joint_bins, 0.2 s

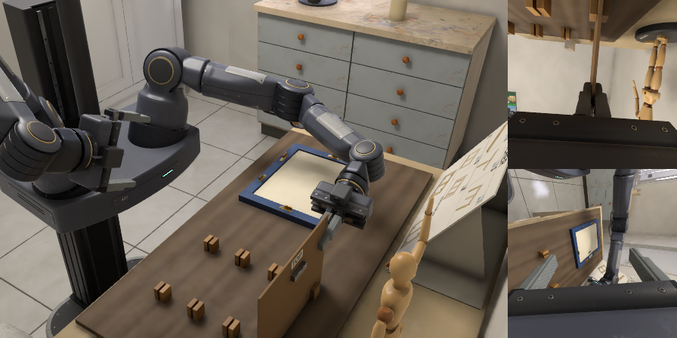R joints 23 11 7 103 36 87 -30, 373 -173 294, -10 88 -47, -6 47 88, 110. L joints 24 89 79 49 -28 59 -80, 679 -18 143, 11 -96 -26, 99 12 0, 4. Torso joints 530. Base. Camera 1031 -652 794, -52 64 -56, 78 63 1

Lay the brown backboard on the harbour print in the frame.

128 128 128 128 128 128 128 255 129 123 128 131 129 129 132 0 128 128 128 128
